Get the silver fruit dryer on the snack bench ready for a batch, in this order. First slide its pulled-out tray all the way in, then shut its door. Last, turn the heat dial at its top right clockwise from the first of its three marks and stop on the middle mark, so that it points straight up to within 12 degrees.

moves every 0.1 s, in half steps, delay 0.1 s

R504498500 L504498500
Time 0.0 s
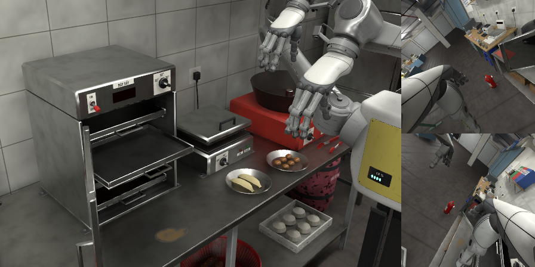C527 R559593548500600500430500429104t509490633i525612635m507613635r489613631e567594634 L559598462500600500570500571104t509510633i525388635m507387635r489387631e643563420

R503498497
R499500491497502497500
R493504478493508489500
R486508465487512482500e495496496
R478514451482518474500e493496495
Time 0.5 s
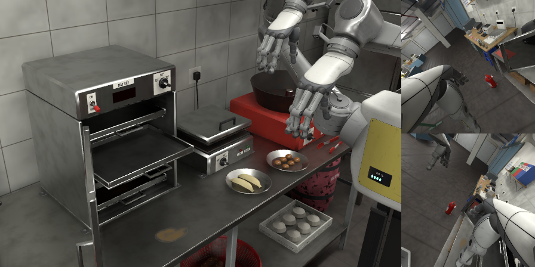C527 R557594545506600496427502432104t509490633i525612635m507613635r489613631e566594634 L559598462500600500570500571104t509510633i525388635m507387635r489387631e643563420

R471520442478524468500e489494489
R460526429474532460500e485494488
R451532421471540453500e483494487
R439540417469548446500e482492487
R429552416468556439500e482492485
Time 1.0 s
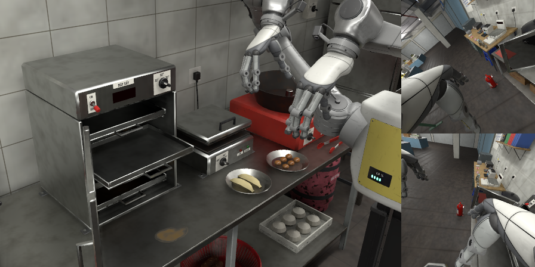C527 R547600525537587468414519453104t509490633i525612635m507613635r489613631e562592631 L559598462500600500570500571104t509510633i525388635m507387635r489387631e643563420

R415566419466566432500e480496484
R400580430466578425500e478500485
R386598446468588422500e478500485
R376616466468596420500
R376628488468600422500
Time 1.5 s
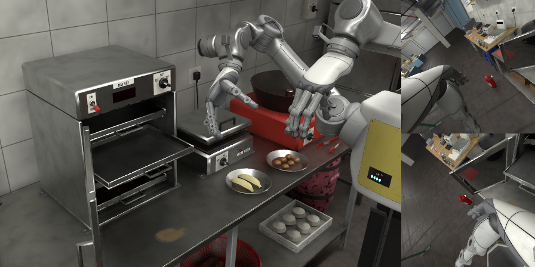C527 R519621504540539417429571499104t509490633i525612635m507613635r489613631e555591626 L559598462500600500570500571104t509510633i525388635m507387635r489387631e643563420

R386628506468602426500
R404618517466600432500
R425598519461594438500
R442578519457588443500
R455568524452584446500
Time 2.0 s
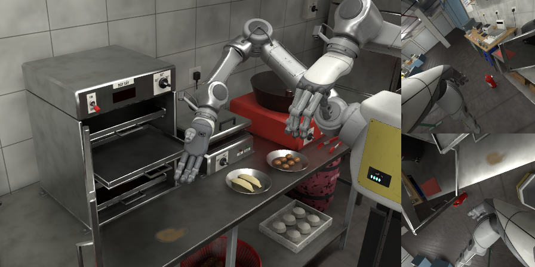C527 R488650506467500406495600502104t509490633i525612635m507613635r489613631e548594622 L559598462500600500570500571104t509510633i525388635m507387635r489387631e643563420

R465566532448580446500e471528493
R473566543444576449500e473526492
R483564551443572453500e477526493
R490560556442568455500e481528495
R498558557443564457500e482530497
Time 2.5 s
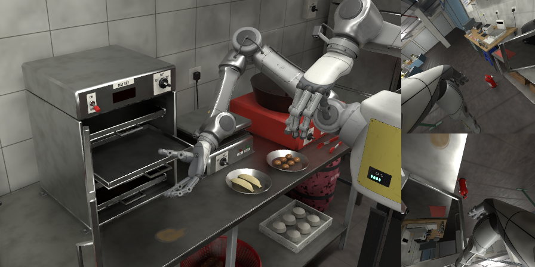C527 R477668518411494455522580444104t509490633i525612635m507613635r489613631e541600620 L559598462500600500570500571104t509510633i525388635m507387635r489387631e643563420

R505554560443560464500e484530498
R510548559446556469500
R513542556450552475500
R516536553452546480500
R518532549457540484500
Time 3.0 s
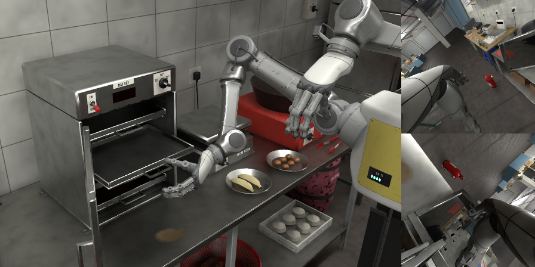C527 R478683536401514506499535406104t509490633i525612635m507613635r489613631e538607620 L559598462500600500570500571104t509510633i525388635m507387635r489387631e643563420

R518526543462536488500
R517520539467530492500
R516514532472524494500
R512510524481518495500
R511506517488514498500
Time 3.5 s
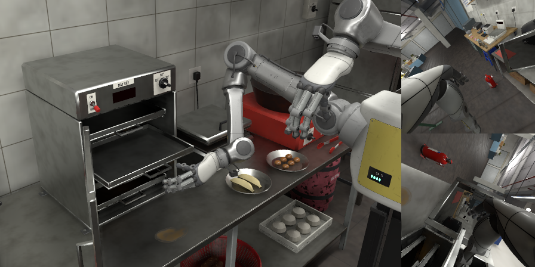C527 R482690548408529527473504404104t509490633i525612635m507613635r489613631e537612621 L559598462500600500570500571104t509510633i525388635m507387635r489387631e643563420

R507502509494508500500
hold
hold
R503496499500500500500
hold
R504498501
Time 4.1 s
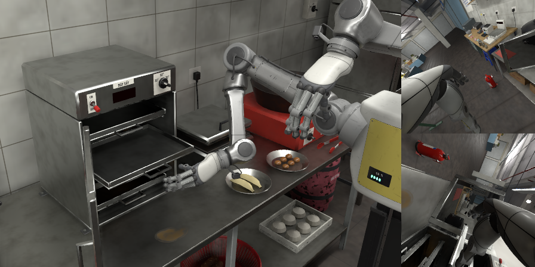C527 R483691550410531530469500405104t509490633i525612635m507613635r489613631e536613621 L559598462500600500570500571104t509510633i525388635m507387635r489387631e643563420

R503500508499500502500
R504500517501500503500
R501504530502500505500
R498506544502500507500
R486506555
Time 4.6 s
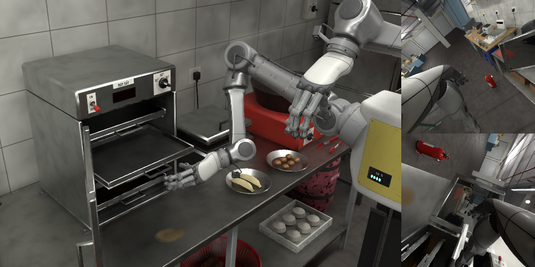C527 R483692553409529530469500405104t509490633i525612635m507613635r489613631e537612621 L559598462500600500570500571104t509510633i525388635m507387635r489387631e643563420

R474504557500502504500
R467500547501502503500
R466498540502500501500
R461498541
R452498548
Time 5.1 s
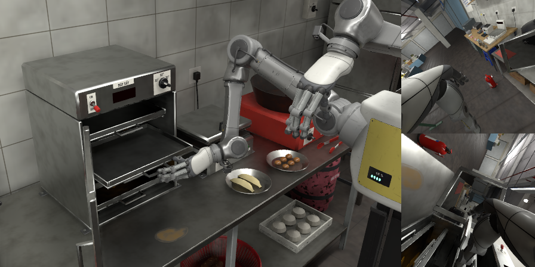C527 R476693567408526531468500405104t509490633i525612635m507613635r489613631e540605621 L559598462500600500570500571104t509510633i525388635m507387635r489387631e643563420

R442498557
R436498561
R436498563
R438498562t500499500
R447498555
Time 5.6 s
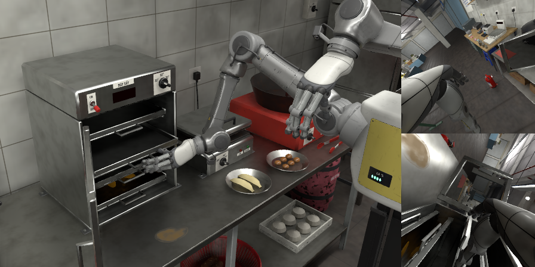C527 R460693581409526531468500405104t509490633i525612635m507613635r489613631e541602620 L559598462500600500570500571104t509510633i525388635m507387635r489387631e643563420

R457498546
R468498533
R478498524
R483498517
R486498514
